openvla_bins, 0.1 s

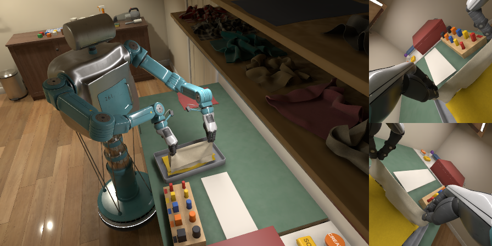R -58 143 1279, 6 80 60, 53 49 -70, 0, tips 16 36 125, 22 49 125, 7 48 126. L 128 85 1333, 6 80 60, -34 -55 76, 0, tips 15 -36 125, 21 -48 125, 8 -49 127. Base. Camera 1033, -6 -80 -60

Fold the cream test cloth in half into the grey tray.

130 131 126 128 128 128 0 128 128 128 128 128 128 128 128 128 129 131 127 128 128 128 0 128 128 128 128 128 128 128 128 128 128 128 128
